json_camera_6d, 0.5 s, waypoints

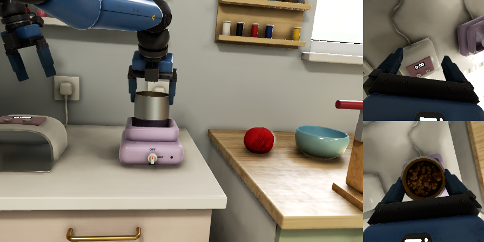R -77 -63 840, -7 75 65, 100 6 4, 89. L -395 -128 863, 21 92 33, 91 -5 -42, 94. Camera 295, 7 -97 -22
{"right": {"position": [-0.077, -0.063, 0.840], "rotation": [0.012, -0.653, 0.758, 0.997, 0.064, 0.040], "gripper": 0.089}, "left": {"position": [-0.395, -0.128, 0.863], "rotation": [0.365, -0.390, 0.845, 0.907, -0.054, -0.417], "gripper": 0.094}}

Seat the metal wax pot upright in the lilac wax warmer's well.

{"right": {"position": [-0.079, -0.030, 0.846], "rotation": [0.011, -0.653, 0.757, 0.997, 0.064, 0.040], "gripper": 0.079}, "left": {"position": [-0.395, -0.128, 0.863], "rotation": [0.365, -0.388, 0.846, 0.908, -0.053, -0.416], "gripper": 0.094}}
